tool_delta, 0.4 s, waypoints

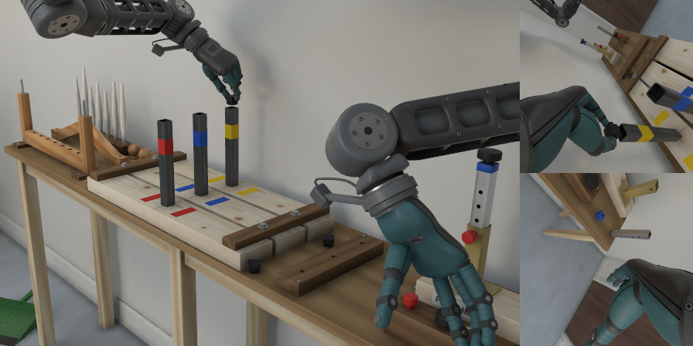R 184 368 553, -10 64 -77, 88 41 22, 96, tips 15 -12 123, 21 106 124, 4 106 125, -13 107 122. L -65 294 1423, 35 87 34, -71 0 71, 10, tips 15 -30 124, 15 -65 125, 7 -45 63, -10 -43 56. Base. Camera 565, 0 33 94, 100 -1 0

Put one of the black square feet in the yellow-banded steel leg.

R500500500t500500500i500500500 L502500502501499501490t502481494i504519494m500500500r500500500 B500500500
